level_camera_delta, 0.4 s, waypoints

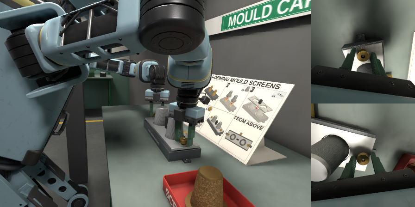R 106 255 568, 0 100 1, 70 0 -72, 39. L 15 255 854, 1 100 1, 99 0 -13, 39. Base. Camera 318, 1 23 97, 100 -4 0

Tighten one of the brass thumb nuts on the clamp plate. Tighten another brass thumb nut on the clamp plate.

R500500500500501500461 L500500500500500500461 B500500500
